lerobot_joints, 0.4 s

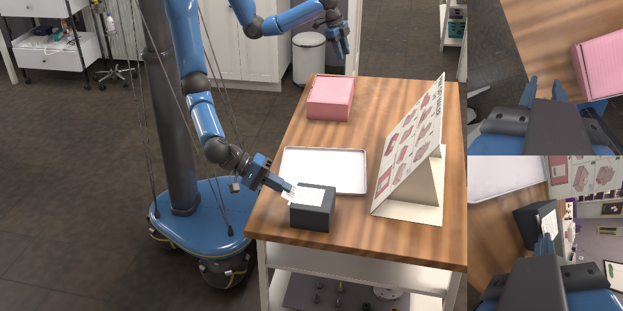R joints 61 19 68 60 -62 -167, 504 -633 91, 88 -2 -47, 47 -2 88, 0. L joints 2 15 101 1 -101 -32, 573 227 131, 27 -1 -96, -49 -86 -13, 33. Torso joints 763. Base. Camera 738 -1763 990, -26 79 -56, 96 27 -8
{"right_j1.pos": 61.2, "right_j2.pos": 19.3, "right_j3.pos": 68.3, "right_j4.pos": 59.5, "right_j5.pos": -62.2, "right_j6.pos": -166.8, "right_grip.pos": 0, "left_j1.pos": 1.7, "left_j2.pos": 15.3, "left_j3.pos": 101.5, "left_j4.pos": 0.9, "left_j5.pos": -100.9, "left_j6.pos": -32.0, "left_grip.pos": 35, "t1.pos": 762.6, "forward.pos": 0.0, "left.pos": 0.0, "turn_left.pos": 0.0}

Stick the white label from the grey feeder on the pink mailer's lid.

{"right_j1.pos": 60.8, "right_j2.pos": 18.8, "right_j3.pos": 73.4, "right_j4.pos": 57.1, "right_j5.pos": -64.3, "right_j6.pos": -162.0, "right_grip.pos": 0, "left_j1.pos": 1.8, "left_j2.pos": 15.3, "left_j3.pos": 101.4, "left_j4.pos": 0.9, "left_j5.pos": -100.9, "left_j6.pos": -32.0, "left_grip.pos": 35, "t1.pos": 762.7, "forward.pos": -0.1, "left.pos": 0.0, "turn_left.pos": 0.0}
